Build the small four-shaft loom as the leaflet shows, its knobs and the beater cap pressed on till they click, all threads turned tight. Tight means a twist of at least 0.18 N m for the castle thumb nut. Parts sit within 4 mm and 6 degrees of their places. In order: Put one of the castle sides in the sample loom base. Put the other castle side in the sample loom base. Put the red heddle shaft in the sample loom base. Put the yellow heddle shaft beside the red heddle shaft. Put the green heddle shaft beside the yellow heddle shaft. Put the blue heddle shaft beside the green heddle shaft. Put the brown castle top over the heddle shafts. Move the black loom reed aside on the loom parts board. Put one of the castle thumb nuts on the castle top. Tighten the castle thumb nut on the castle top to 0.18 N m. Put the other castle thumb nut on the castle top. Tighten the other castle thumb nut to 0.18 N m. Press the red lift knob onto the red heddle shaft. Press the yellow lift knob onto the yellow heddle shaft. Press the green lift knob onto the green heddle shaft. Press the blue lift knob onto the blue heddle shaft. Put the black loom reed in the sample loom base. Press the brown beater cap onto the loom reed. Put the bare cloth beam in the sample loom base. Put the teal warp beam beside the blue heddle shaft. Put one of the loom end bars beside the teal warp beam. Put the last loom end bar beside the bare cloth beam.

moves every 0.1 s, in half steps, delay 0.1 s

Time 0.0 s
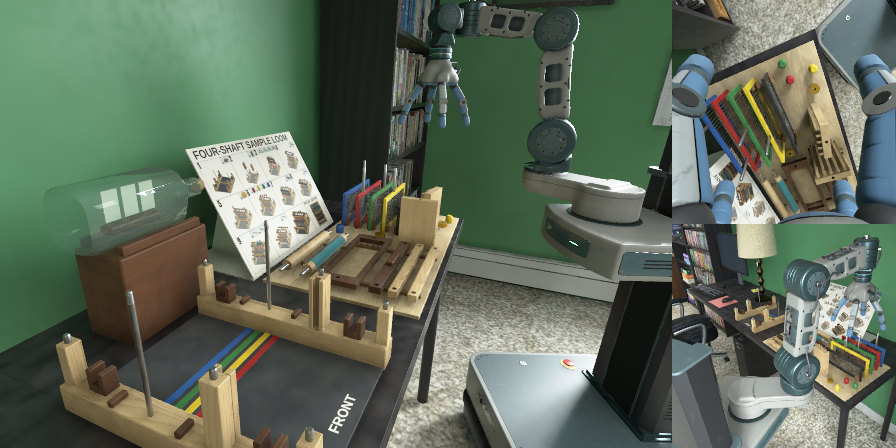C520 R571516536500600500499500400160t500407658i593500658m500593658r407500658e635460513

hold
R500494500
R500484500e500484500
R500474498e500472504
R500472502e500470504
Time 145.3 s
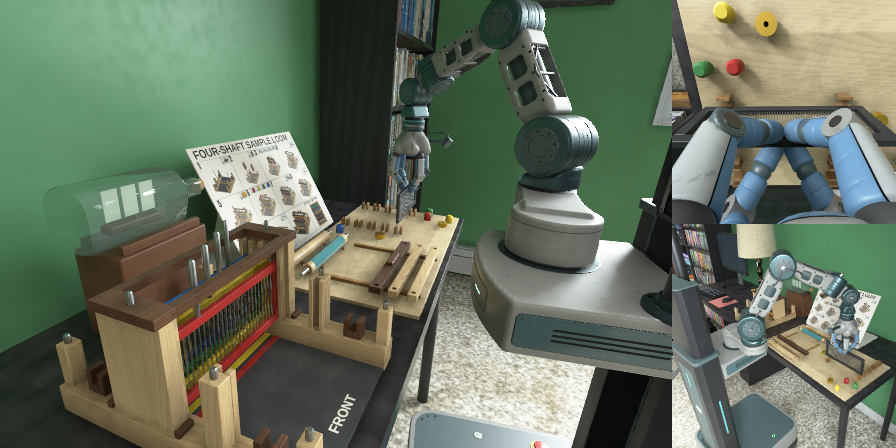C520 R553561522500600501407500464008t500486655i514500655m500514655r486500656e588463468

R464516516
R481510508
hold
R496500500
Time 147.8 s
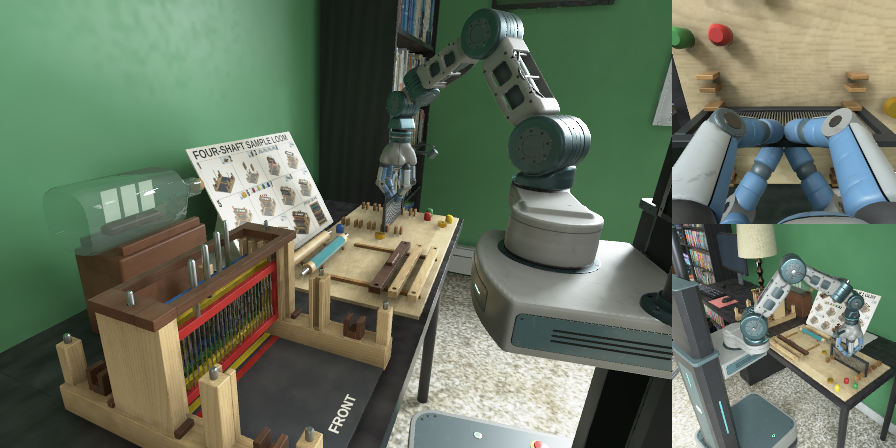C520 R545571525498600501407499463008t500486655i514500655m500514655r486500656e581468474

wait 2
Rt500515491i475500484m500475484r525500483
Rt500500501i501500500m500499500r499500500
Rt500498500i502500500m500502500r498500500
Rt500496500i504500500m500504500r496500500
Rt500492500i507500500m500507500r493500500
Rt500490501i509500501m500509501r491500501
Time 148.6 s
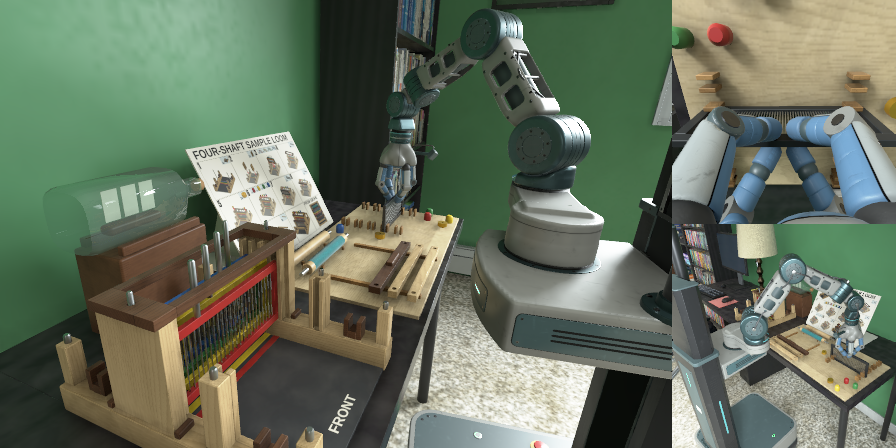C520 R545571525498600501407499463015t500483656i517500656m500517656r483500656e581468474

Ri508500501m500508501r492500501
Rt500497501i504500501m500504501r496500501
hold
hold
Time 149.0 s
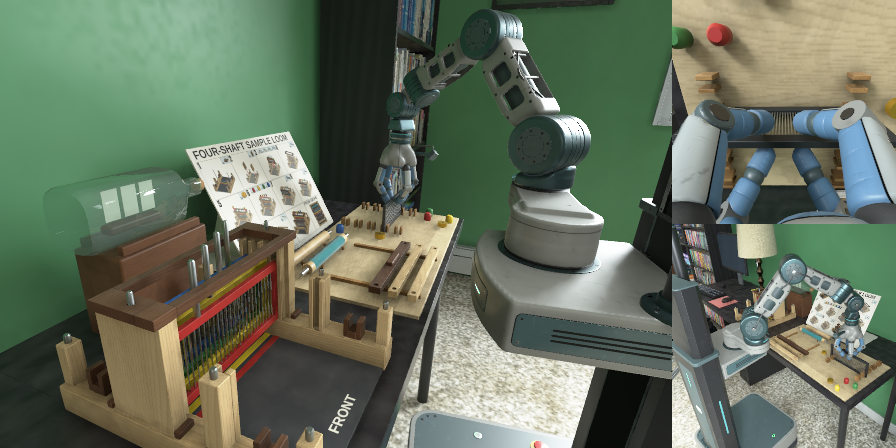C520 R545571525498600501407499463033t500474657i526500657m500526657r474500657e581468474

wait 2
R500492500
R500478498
R497468492500498500500
R494466487500492500500
R492472483498482500500
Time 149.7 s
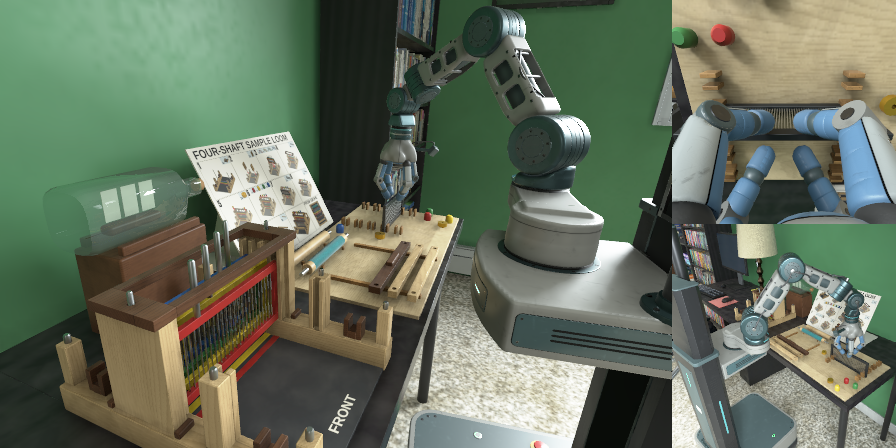C520 R545567524498600501407499462033t500474657i526500657m500526657r474500657e582467472

R492480481498472500500
R491488477500466500500t500499500i501500500m500501500
R491490473500466500500
R488492469500464498500
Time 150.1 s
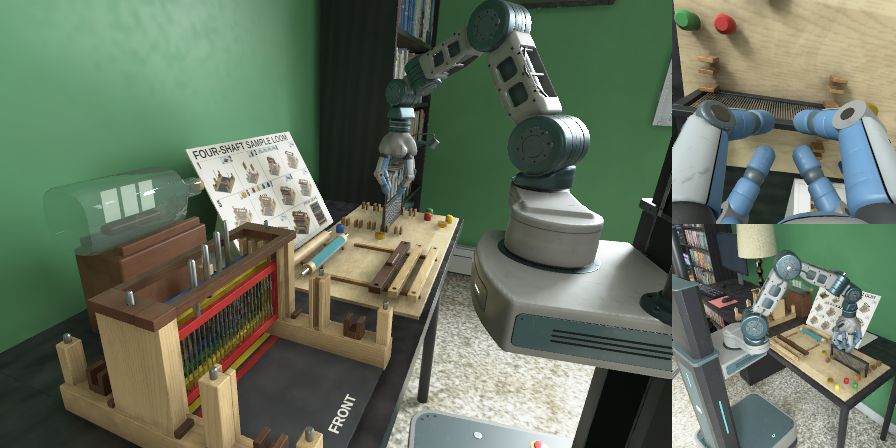C520 R543563520498600500416498446033t500474657i526500657m500526657r474500657e583464469

R488494469500464498500
R488494469500464500500r499500500
R490492469500466500500
R488492469500466500500
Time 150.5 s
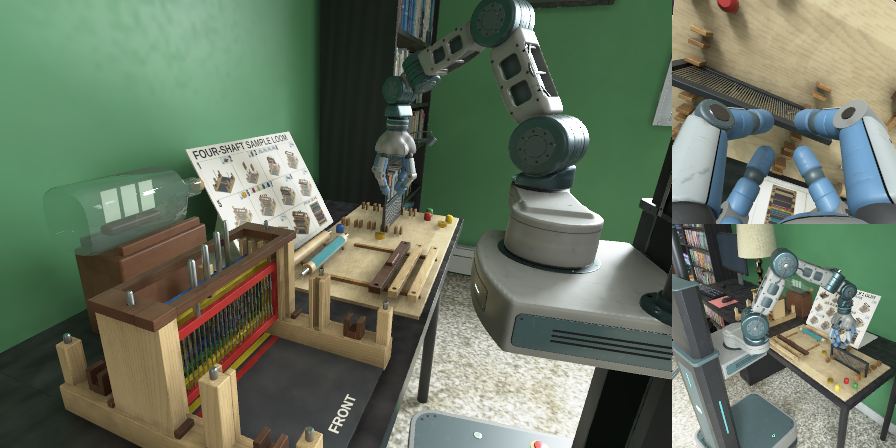C520 R541561514499600500433499426034t500473657i527500657m500527657r474500657e583463465

R486494469500464500500
R489494471500464500500t500499500i501500500m500501500
R491496471500466498500e505500487
R489496471500466498500
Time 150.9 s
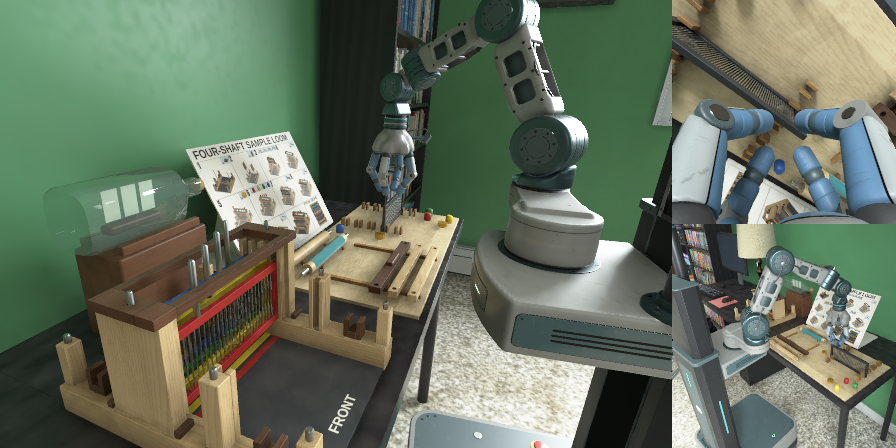C520 R538560507499600500454499411035t500473657i527500657m500527657r473500657e584461461

R491498473500466500500
R491500475500464500500r499500500
R491500475500464500500
R489502477500464500500
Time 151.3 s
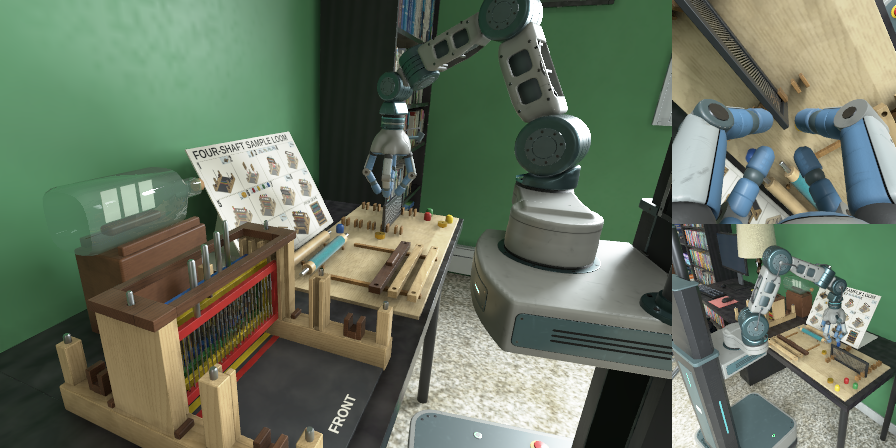C520 R536560501500600500479500402036t500472657i528500657m500528658r473500657e584461459

R491506479500466500500
R493508479500466500500t500499500i501500500m500501500
R494508481500466500500
R492510481500470500500
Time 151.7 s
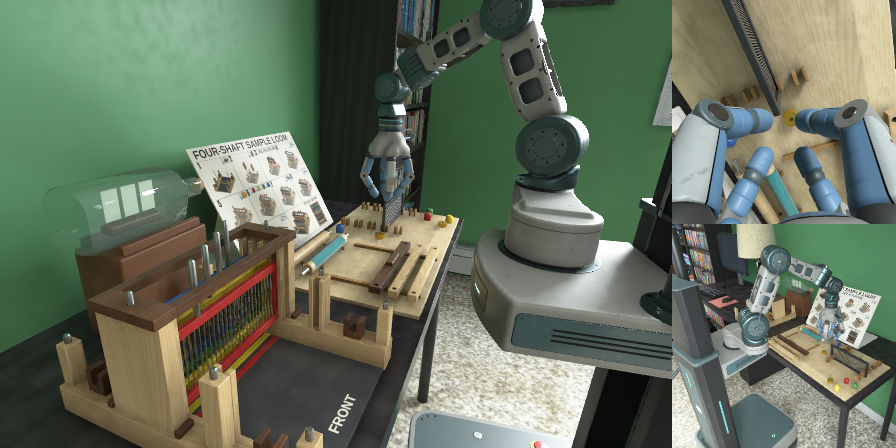C520 R534560497500600500505500400036t500472657i528500657m500528658r472500658e584460457

R492516481500478500500
R492524481500486500500
R494534481
R494546483
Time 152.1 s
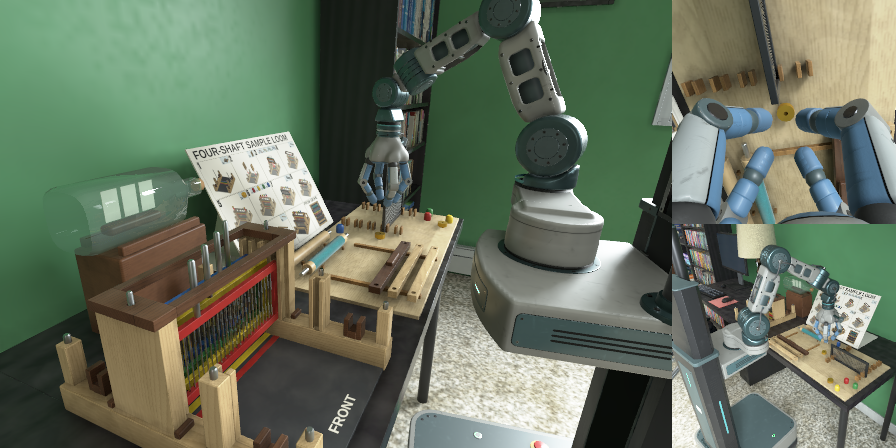C520 R533564493500600500522500402038t500471657i528500657m500529658r472500658e582460456

R494554487
R497554492
R498546498
R500530500
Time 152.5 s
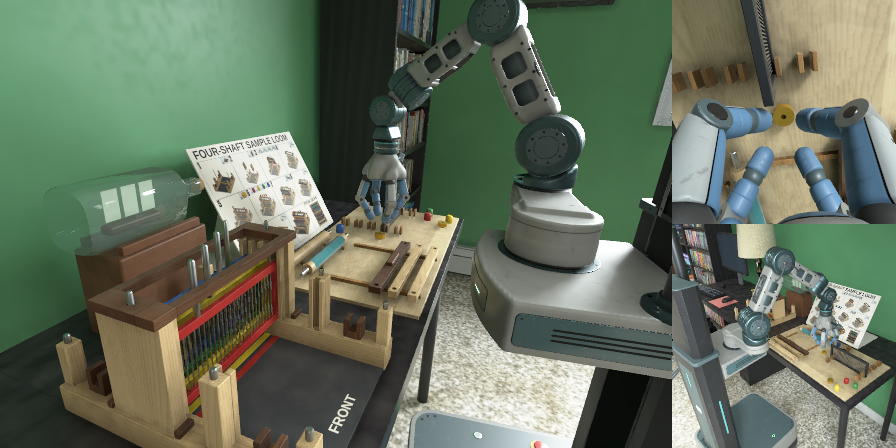C520 R531575490500600500523500403038t500471657i528500657m500529658r472500658e577463459

R502514500
hold
hold
hold
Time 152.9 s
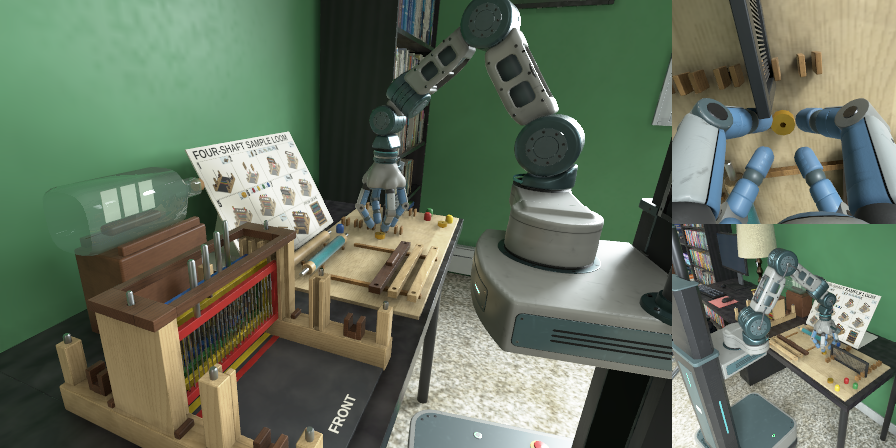C520 R532579490500600500523500403038t500471657i528500657m500529658r472500658e575464460

R500514502
R500530502
R500536500e489520509
R500532500t500505500i494500500m500494500r506500500
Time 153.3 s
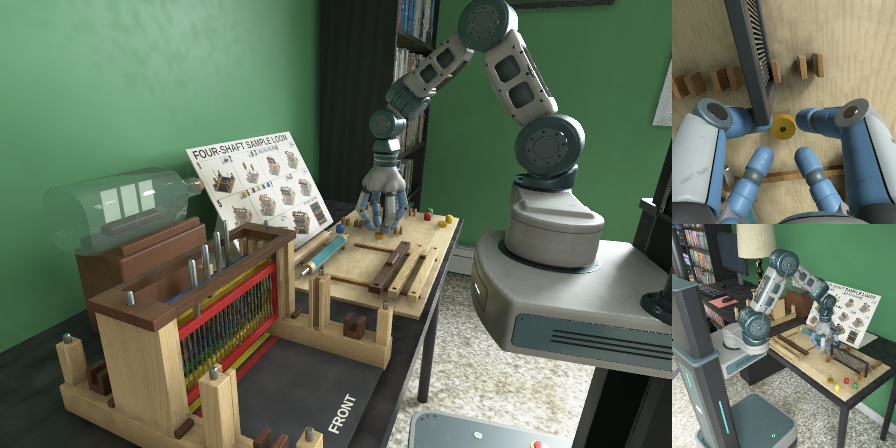C520 R532582490500600500522500403038t500471657i528500657m500529658r472500658e574466461

R500520500t500511500i488500500m500488500r512500500
R498510500t500511500i488500500m500488500
R500502500t500504498i494500497m500493497r507500497
Rt500513492i478500487m500477487r523500487
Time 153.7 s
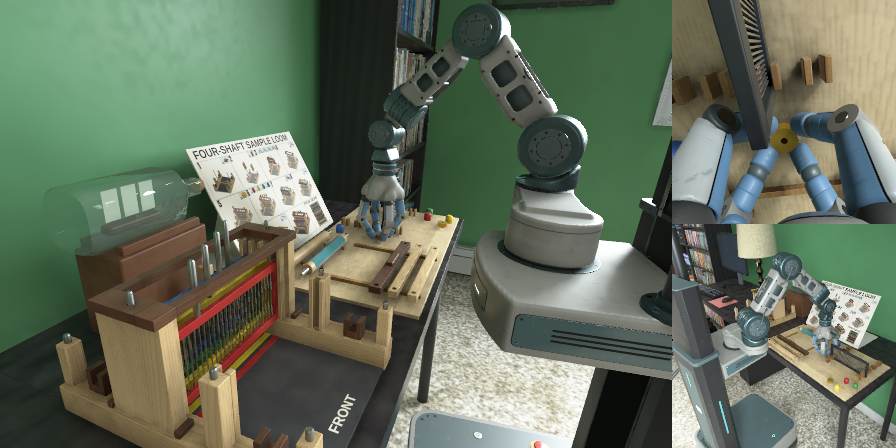C520 R531587490500600500523500403022t500479658i521500658m500521658r479500658e572468462

Rt500526483i461500471m500461470r540500470
Rt500532477i454500460m500454459r547500459
Rt500531479m500454460r546500460
Ri455500462m500455461
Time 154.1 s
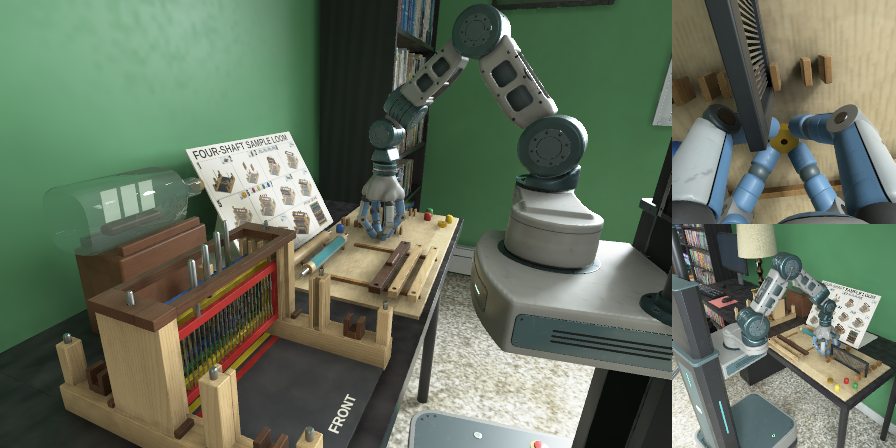C520 R532587490500600500522500403019t500481655i519500656m500519657r481500657e572468462

Rt500530480
R500490500
R500474500
R498450496
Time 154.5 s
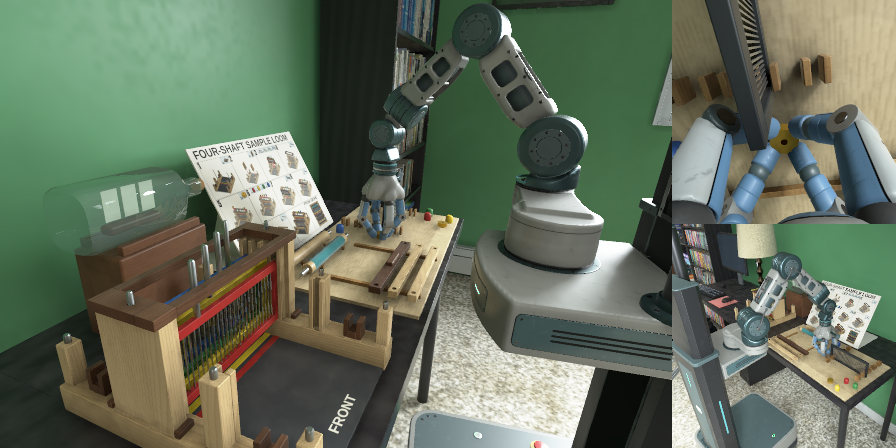C520 R532586490500600500522500403018t500481655i519500656m500519657r481500657e573468462

R495426493
R492414483
R487414473
R481422462500496500500
